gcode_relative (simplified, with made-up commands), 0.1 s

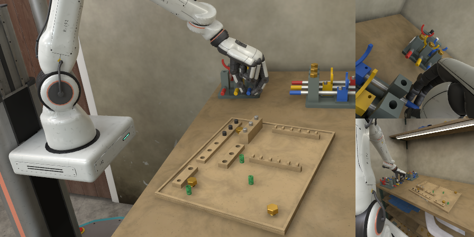R 550 357 48, 0 1 -100, 100 6 1, 12, tips 21 50 176, 34 83 178, 8 83 178, -14 61 79, -31 59 72. Base. Camera 798 -847 541, -36 83 -42, 93 34 -13

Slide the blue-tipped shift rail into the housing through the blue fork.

G91 G1 X0.0 Y0.0 Z0.0 A0.0 B0.0 C0.0 S15.5
M100 (thumb) -0.1 -1.6 0.1
M100 (middle) 0.0 1.7 0.1
